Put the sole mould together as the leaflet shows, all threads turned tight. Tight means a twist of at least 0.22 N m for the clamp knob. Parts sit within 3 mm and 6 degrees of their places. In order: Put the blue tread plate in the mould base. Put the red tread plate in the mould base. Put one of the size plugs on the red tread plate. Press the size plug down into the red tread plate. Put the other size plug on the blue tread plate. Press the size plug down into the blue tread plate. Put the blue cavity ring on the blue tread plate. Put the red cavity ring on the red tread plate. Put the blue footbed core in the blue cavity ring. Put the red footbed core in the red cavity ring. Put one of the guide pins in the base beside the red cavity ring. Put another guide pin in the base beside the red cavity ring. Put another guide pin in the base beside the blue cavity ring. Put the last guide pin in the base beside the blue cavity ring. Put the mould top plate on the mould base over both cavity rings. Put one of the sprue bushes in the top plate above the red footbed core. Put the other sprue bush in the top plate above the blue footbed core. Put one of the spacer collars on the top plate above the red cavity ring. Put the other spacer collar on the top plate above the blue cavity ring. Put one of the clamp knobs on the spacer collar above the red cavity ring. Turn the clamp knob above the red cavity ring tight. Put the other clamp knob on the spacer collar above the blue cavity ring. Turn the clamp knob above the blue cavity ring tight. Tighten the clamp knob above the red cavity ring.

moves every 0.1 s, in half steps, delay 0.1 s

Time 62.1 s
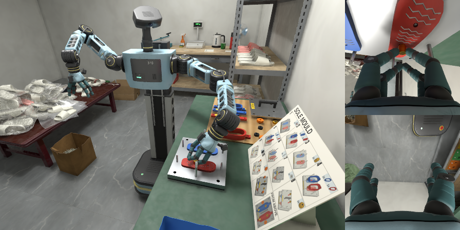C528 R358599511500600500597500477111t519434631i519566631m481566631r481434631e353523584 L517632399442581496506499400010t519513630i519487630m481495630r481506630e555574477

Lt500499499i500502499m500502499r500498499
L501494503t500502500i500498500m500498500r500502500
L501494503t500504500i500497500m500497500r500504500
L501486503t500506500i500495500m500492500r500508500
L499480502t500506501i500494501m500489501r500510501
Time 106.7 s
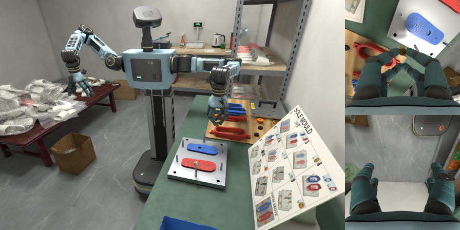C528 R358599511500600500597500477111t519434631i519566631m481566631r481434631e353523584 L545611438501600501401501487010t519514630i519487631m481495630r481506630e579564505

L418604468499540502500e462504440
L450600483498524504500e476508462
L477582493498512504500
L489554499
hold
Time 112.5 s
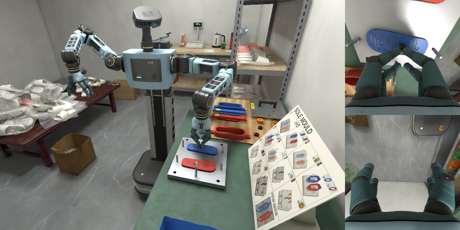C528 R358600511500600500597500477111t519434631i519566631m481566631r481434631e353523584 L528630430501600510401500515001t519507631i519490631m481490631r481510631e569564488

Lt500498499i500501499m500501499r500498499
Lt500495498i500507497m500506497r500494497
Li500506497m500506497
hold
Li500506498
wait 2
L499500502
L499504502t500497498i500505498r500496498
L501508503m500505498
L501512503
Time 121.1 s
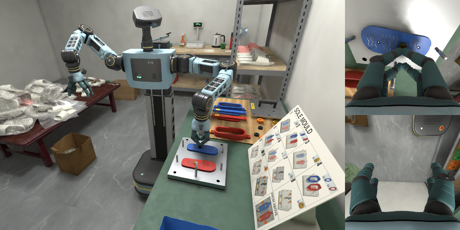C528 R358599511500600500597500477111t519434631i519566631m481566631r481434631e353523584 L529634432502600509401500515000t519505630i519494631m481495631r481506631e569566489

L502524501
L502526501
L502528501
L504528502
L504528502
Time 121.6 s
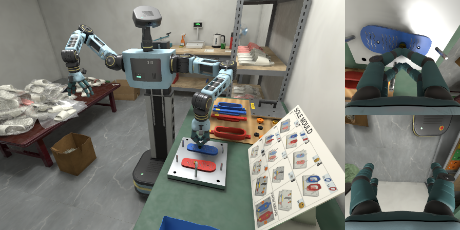C528 R358599512500600500597500477111t519434631i519566631m481566631r481434631e353523584 L529634432502600508401500515000t519504629i519493632m481495631r481506631e570566489

hold
L505530504
hold
L506530507
hold
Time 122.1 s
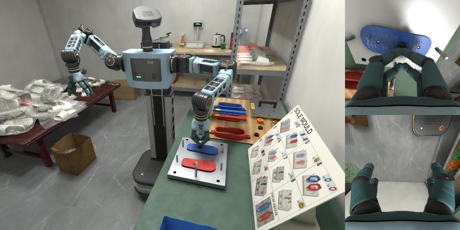C528 R357600512500600500597500477111t519434631i519566631m481566631r481434631e353523584 L529634432501600507401500515000t519504629i519493631m481495631r481506631e570566490

L507530508
L507532508
hold
L507530508
hold
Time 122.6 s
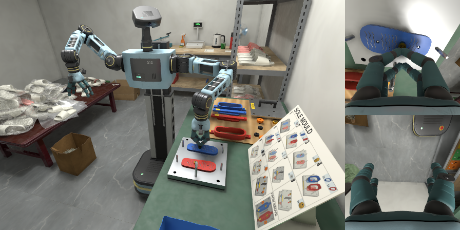C528 R357600512500600500597500477111t519434631i519566631m481566631r481434631e353523584 L529634432501600506401500516000t520503629i519493631m481495631r481506631e570566491

L508532506
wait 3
L505522503t499494498i500517492m500513493r500486493
L503512499t499503501i500505497m500502497r500497497
L501500494t499512502i500492499m500490499r500509499
L500490491t499516502i500487500m500486500r500514500
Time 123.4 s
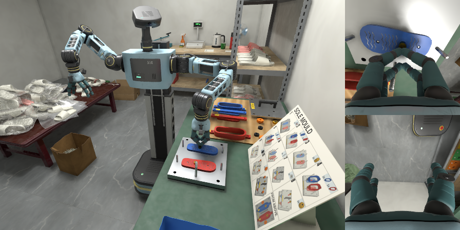C528 R357600511500600500597500477111t519434631i519566631m481566631r481434631e353523584 L529634432501600507401500516000t520504629i519493631m481494631r481506631e570566491

L496482489t499517503m500488501
L494476493t500514503
L495478496t500504501
Lt500499500
hold
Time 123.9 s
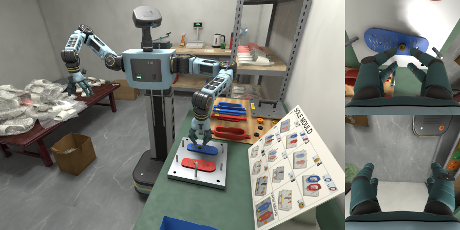C528 R358599511500600500597500477111t519434631i519566631m481566631r481434631e353523584 L528631430502600510401500515025t519522631i519481631m481481631r481519631e569565489

hold
hold
hold
hold
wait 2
L504482502500496500500t500512500i500488500m500488500r500512500
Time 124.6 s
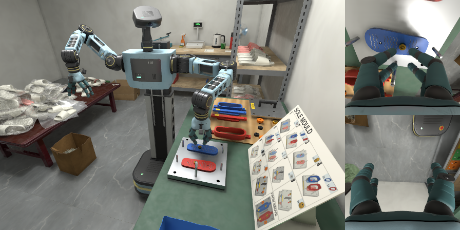C528 R358599511500600500597500477111t519434631i519566631m481566631r481434631e353523584 L528631430502599510401500515023t518520631i519480631m481481631r481520631e569565488

L510462502500488500500t500524500i500476500m500476500r500524500
L526444506499468497500t500526500i500473500m500473500r500527500
L545440508498446495500
L561450511496428494500
L570468511497420492500
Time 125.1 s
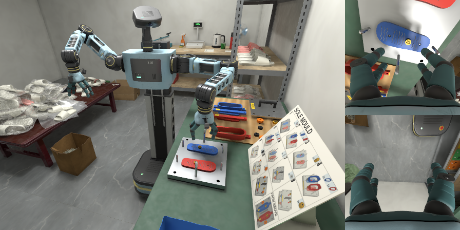C528 R358599511500600500597500477111t519434631i519566631m481566631r481434631e353523584 L532623431501600509400501497076t518546631i519455632m481455631r481545631e570564491

L574484513497416492500
L571492509497418492500
L564498510497424492500
L556498509498436495500
L540500508498452495500
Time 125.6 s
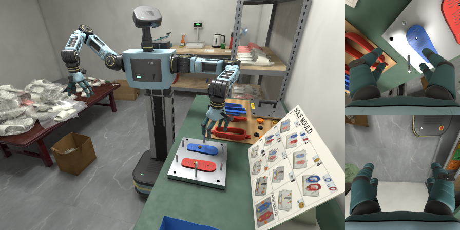C528 R358599511500600500597500477111t519434631i519566631m481566631r481434631e353523584 L546620432501600508417505445079t518548631i519452631m481453631r481548631e575564498

L528498507499466497500
L515500505
hold
hold
hold
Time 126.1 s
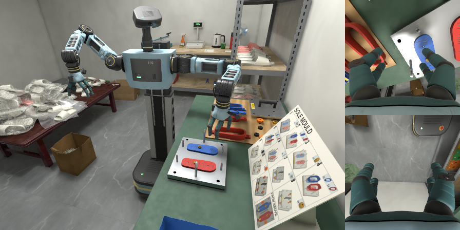C528 R358599511500600500597500477111t519434631i519566631m481566631r481434631e353523584 L551620433501600508429506430079t518548631i519452631m481453631r481548631e577565501

hold
B502497506
B507491516
B512484528
B518478539
B522473550
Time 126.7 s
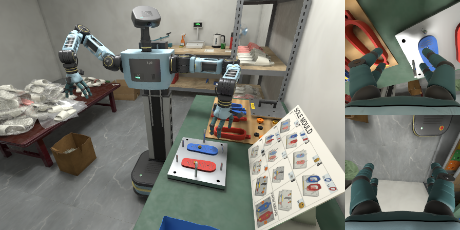C528 R357599503500600500598500482111t519434631i519566631m481566631r481434631e349523578 L554620436500600508433506426079t518548631i519452631m481453631r481548631e576565504

B527468559
B530464567
B534460573
B536458578
B538457582
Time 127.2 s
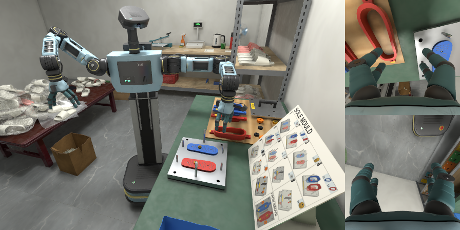C528 R353599473500600500600500502111t519434631i519566631m481566631r481434631e329523542 L559620447499600508449506414079t518548631i519452631m481453631r481548631e567565519

B538456583
B538456583
B537457581
B536459577
B533462571
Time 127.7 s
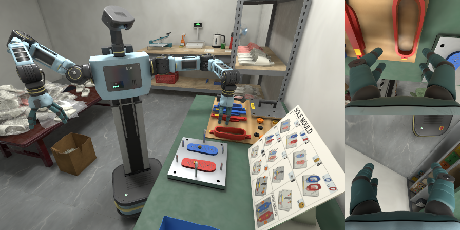C528 R359600425500600500594500534111t519434631i519566631m481566631r481434631e316523489 L563620466497600507479506402079t518548631i519452631m481453631r481548631e550565535

B529466564
B525470556
B520475546
B515481535
B510487524
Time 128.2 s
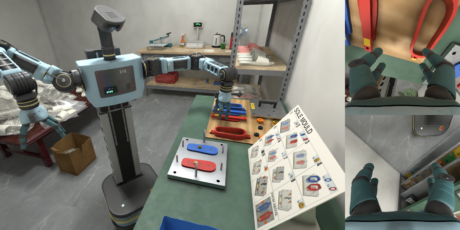C528 R372600396500600501585500552111t519434631i519566631m481566631r481434631e316523448 L563620478495600506499506400079t518548631i519452631m481453631r481548631e535565544

B505493512
hold
hold
hold
hold
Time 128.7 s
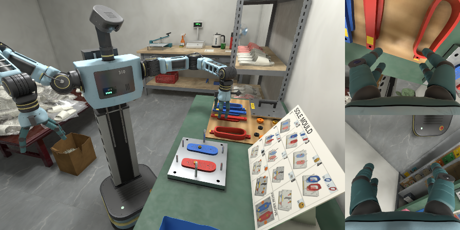C528 R374599393500600500584500555111t519434631i519566631m481566631r481434631e317523440 L563620481495600506502506400079t518548631i519452631m481453631r481548631e532565546

L499498498
hold
hold
hold
L502498512499488498500
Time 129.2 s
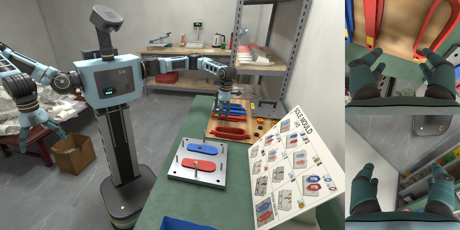C528 R374599393500600500584500555111t519434631i519566631m481566631r481434631e318523439 L563620480495600506502506400079t518548631i519452631m481453631r481548631e532565545

L508500525501472497500
L514500544501450496500
L520500561503432495500
L525498572503418495500
L527498577503410495500
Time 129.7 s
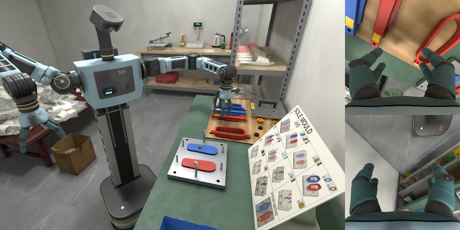C528 R374600393500600500584500555111t519434631i519566631m481566631r481434631e317523439 L565620485496600505523506403079t518548631i519452631m481453631r481548631e530565549

L529498577502406493500
L531498576502406493500
L533498576502406493500
L535500575503408495500
L536500573503406495500
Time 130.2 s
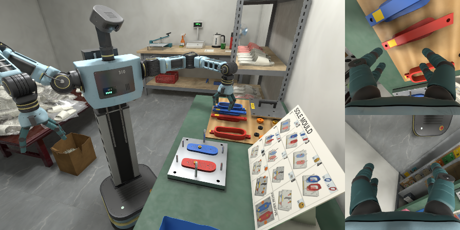C528 R374599393500600500584500555111t519434631i519566631m481566631r481434631e318523439 L571620500496600504576505436079t518548631i519452631m481453631r481548631e526566558

L540498571501406496500
L543498568501406496500
L545498568501406496500
L548498564501408496500
L551498561501408496500
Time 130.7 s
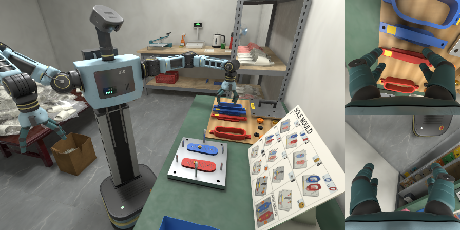C528 R374599393500600500584500555111t519434631i519566631m481566631r481434631e318523439 L581620515497600502600503501079t518548631i519452631m481453631r481548631e523566562

L556498558501408496500
L558500555501406496500
L561500554501406496500
L563502553501406496500
L563510551501406496500
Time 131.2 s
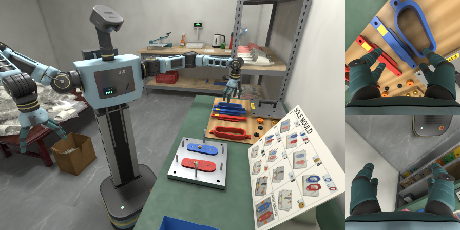C528 R374599393500600500584500555111t519434631i519566631m481566631r481434631e318523439 L592620527498600501579501561079t518548631i519452631m481453631r481548631e524566561

L560524550501410496500
L553546542501422496500
L543562535501438496500
L528564522501460497500
L515552514501478497500
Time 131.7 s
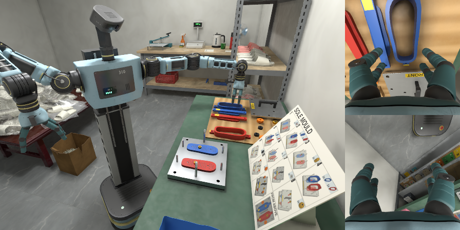C528 R374599393500600500584500555111t519434631i519566631m481566631r481434631e318523439 L604628535499600500536500593079t518548631i519452631m481453631r481548631e529567552

L504532505
hold
L496504501
hold
hold
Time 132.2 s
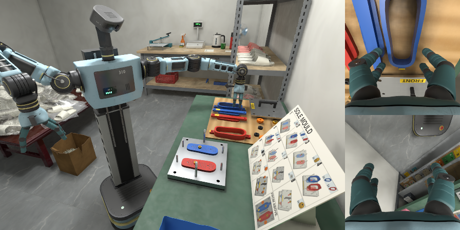C528 R374599393500600500584500555111t519434631i519566631m481566631r481434631e318523439 L605633536500600500529500596079t518548631i519452631m481453631r481548631e530568550

hold
hold
L498498501
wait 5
L496496499
hold
hold
hold
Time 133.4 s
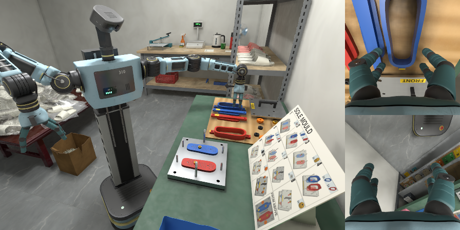C528 R374599393500600500584500555111t519434631i519566631m481566631r481434631e318523439 L605633536500600500530500596079t518548631i519452631m481453631r481548631e530568550

L485496505t500503500i500497500m500496500r500503500
L469496508
L452494513t500503500m500497500
L442492516498500501500
L446492515
L457494512
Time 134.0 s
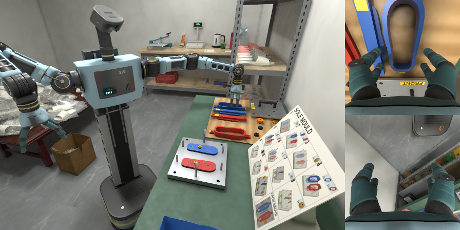C528 R374599393500600500584500555111t519434631i519566631m481566631r481434631e318523439 L599633538500600501530499596085t518551631i519450631m481449631r481550631e526567558

L473496507
hold
hold
hold
hold
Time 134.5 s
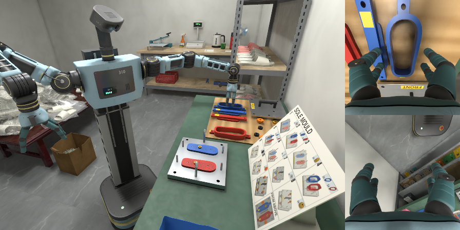C528 R374599393500600500584500555111t519434631i519566631m481566631r481434631e318523439 L594632539500600500530500596085t518551631i519449631m481449631r481551631e522565564

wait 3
L498514501
L501528502
L501538502
L501536502
L498524501
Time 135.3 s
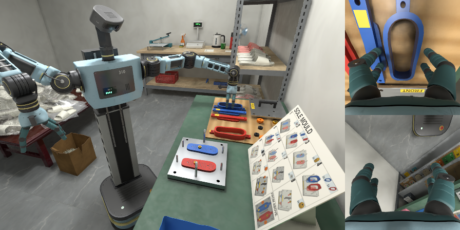C528 R374599393500600500584500555111t519434631i519566631m481566631r481434631e318523439 L594637539500600500530500596085t518551631i519449631m481449631r481551631e523566563

hold
hold
hold
hold
Lt500489500i500511500m500511500r500488500
hold
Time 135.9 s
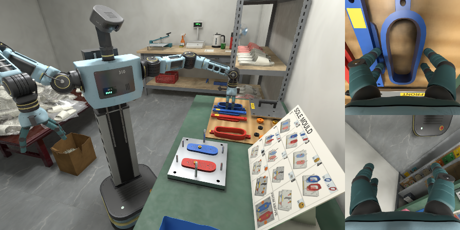C528 R374599393500600500584500555111t519434631i519566631m481566631r481434631e318523439 L594639539500600500530500596085t518551631i519450631m481450631r481550631e523566562

Lt500489500i500511500m500511500r500489500
Lt500497500r500494500
Lt500486499i500524498m500522498r500479498
Lt500475496i500540492m500537492r500463492
L498484501t500472495i500543489m500540490r500460490
L497460499
L496424495499504498500m500540490
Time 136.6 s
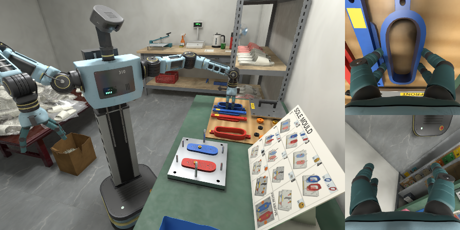C528 R375599393500600500584500555111t519434631i519566631m481566631r481434631e318523439 L594638539500600500530500596069t518542631i519457631m481459631r481540631e523566562

L491384486499510498500
L483360468499524498500
L473354442500544500500
L464378413500564500500
L456416388500582500500
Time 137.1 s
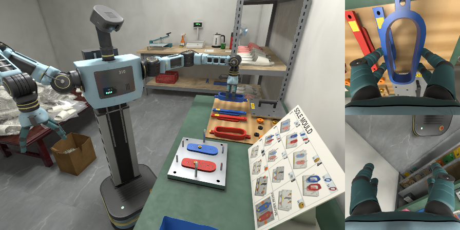C528 R374599393500600500584500555111t519434631i519566631m481566631r481434631e318523439 L592616533500600499543500590069t518542631i519457631m481459631r481540631e522564565

L451454373500592500500
L446478364500598500500
L443490363500600500500
L442494365500600500500
L440496366500600500500
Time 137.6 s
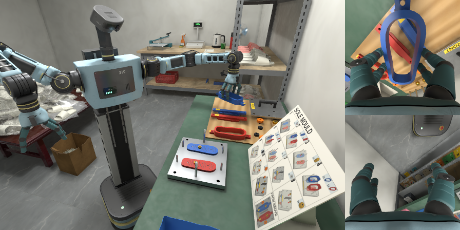C528 R375599393500600500584500555111t519434631i519566631m481566631r481434631e318523439 L583608508500600500588500547069t518542631i519457631m481459631r481540631e525564559

L439496368500598500500
L435498370500598500500
Re498500501 L432498373500598500500e527502435
L428496374500598500500
L425494377500598500500
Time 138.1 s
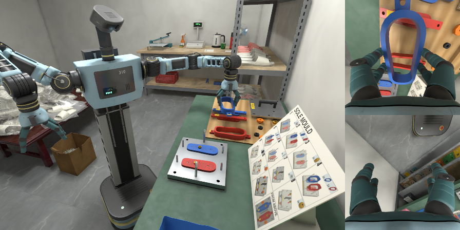C528 R375599393500600500584500555111t519434631i519566631m481566631r481434631e318523439 L571609482500600501598500481069t518542631i519457631m481459631r481540631e531566548

L421494378500598500500
L419496379498598501500
L416498382498598501500
L413498385498600501500
L409496386500600500500e505498406
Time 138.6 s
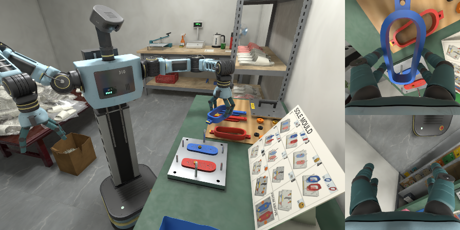C528 R374599393500600500584500555111t519434631i519566631m481566631r481434631e317523440 L556609458501600500564500423069t518542631i519457631m481459631r481540631e535566532

L409496386500598500500e499498399
L407502387500598500500e494496397
L410512388500598500500
L417532399498590501500
L431556415498574501500
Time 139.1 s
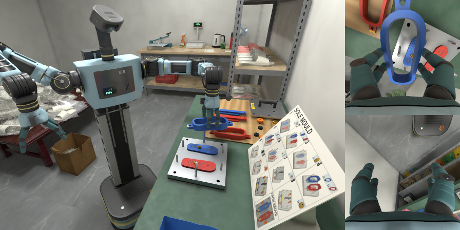C528 R374600393500600500584500555111t519434631i519566631m481566631r481434631e317523440 L538610435501600501501501400069t518542631i519457631m481459631r481540631e535566513

L450568443498552501500
L471564467498530501500
L487546487
hold
hold
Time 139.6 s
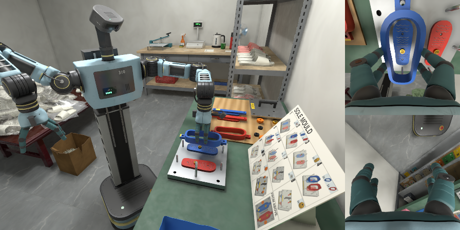C528 R374600393500600500584500555111t519434631i519566631m481566631r481434631e317523440 L530621425500600500471500404069t518542631i519457631m481459631r481540631e532570502

L499500503
L499498503500500500500
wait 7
L501498504
hold
hold
L499496504
